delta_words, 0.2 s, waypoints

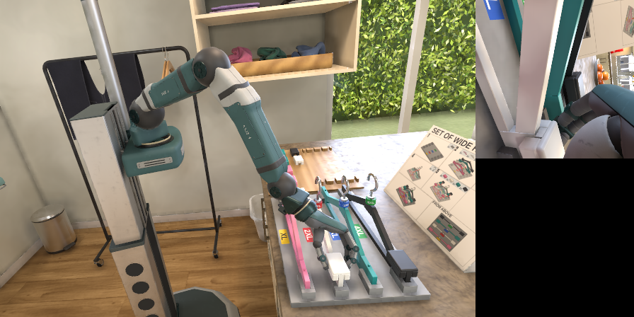R 198 529 508, 2 82 -58, 100 1 6, 36, tips 15 19 124, 20 70 125, 5 70 126. Base. Camera 603, -4 39 92, 99 10 0

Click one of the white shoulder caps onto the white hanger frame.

R left 1 down 4 near 1 tipaway 0 close 14t501503500i500499500m500500499 B500500500
